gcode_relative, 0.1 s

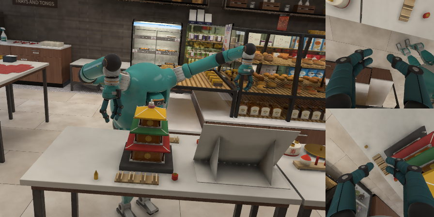R 509 -524 260, 0 0 -100, -36 93 0, 27, tips 0 -23 145, 12 21 147, -12 21 147. L 537 350 313, 0 0 -100, -49 -87 0, 32, tips 0 25 145, 12 -24 146, -12 -24 146. Base. Camera 1457 -1035 678, -73 61 -32, 62 78 8

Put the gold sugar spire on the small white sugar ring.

T1 G91 G1 X1.2 Y-3.2 Z-4.0 A0.0 B0.0 C-0.2 S27.2
T2 G91 G1 X0.0 Y0.0 Z0.0 A0.0 B0.0 C0.0 S31.7
